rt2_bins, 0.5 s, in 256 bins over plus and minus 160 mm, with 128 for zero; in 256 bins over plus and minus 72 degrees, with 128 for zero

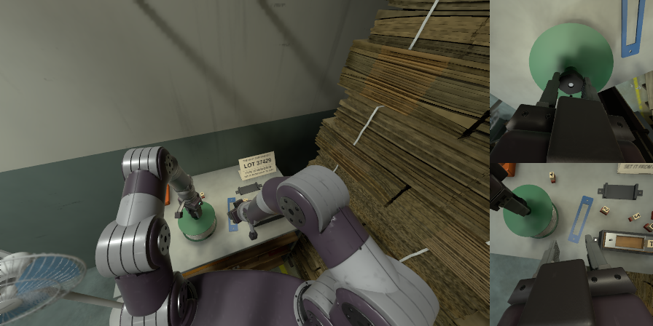R 388 46 223, 46 33 -83, 58 -81 0, 52. L 423 251 145, -1 0 -100, -38 -93 0, 44. Base. Camera 24 2 875, 72 1 -70, 1 -100 0

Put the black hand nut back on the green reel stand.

0 128 128 128 128 128 128 113 128 128 128 128 127 29 162 128 128 128
